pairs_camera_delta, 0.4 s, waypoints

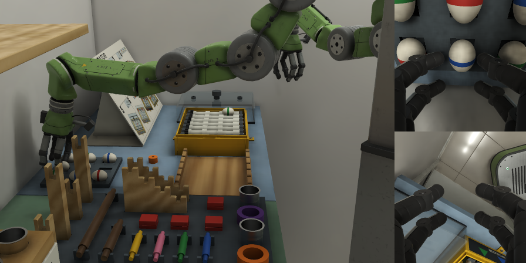R 321 -197 1611, 2 94 34, 51 29 -81, 34, tips 18 -25 147, 18 25 147, -18 25 147, -18 -25 146. L -380 80 1216, -21 91 35, -4 35 -94, 35, tips 19 26 146, 18 -26 147, -18 -25 147, -18 25 146. Base. Camera 1363, -2 -94 -34

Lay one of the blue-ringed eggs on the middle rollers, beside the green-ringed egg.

R: position x=+1 y=+0 z=+0 rotation rx=+0.0 ry=+0.0 rz=+0.1 grip=+1 thumb thumb_x=+0 thumb_y=+0 thumb_z=+0 index index_x=+0 index_y=+0 index_z=+0 middle middle_x=+0 middle_y=+1 middle_z=+0 ring ring_x=+0 ring_y=+0 ring_z=+0 | L: position x=+1 y=+3 z=+1 rotation rx=-0.5 ry=-0.1 rz=+0.2 grip=-1 index index_x=+0 index_y=+1 index_z=+0 middle middle_x=+0 middle_y=+1 middle_z=+0 ring ring_x=+0 ring_y=-1 ring_z=+0 | base forward=+0 left=+0 turn_left=+0.0
